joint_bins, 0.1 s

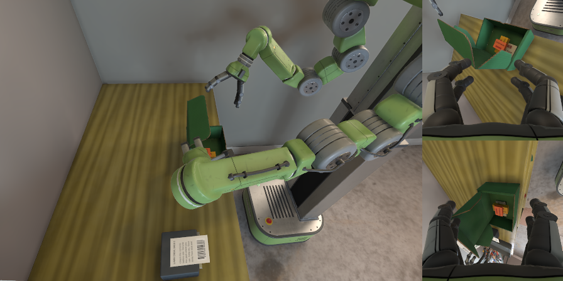R joints 7 -36 64 101 154 126 -40, 473 -169 1002, 48 25 -84, -88 13 -46, 126, tips 18 -74 147, 18 74 147, -18 74 147, -18 -74 146. L joints 16 30 57 14 106 -149 -11, 599 171 1033, -9 -70 -70, -37 68 -63, 75, tips 19 46 147, 18 -46 147, -18 -45 146, -18 45 146. Torso joints 729. Base. Camera 640 532 1546, -12 -64 -76, -99 11 7

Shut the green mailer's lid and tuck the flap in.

129 128 128 128 128 129 127 255 128 128 128 128 128 128 128 128 128 128 128 128 128 128 128 128 128 128 128 152 128 128 128 128 128 128 128 128 128 128 128 128 128 128 128 128
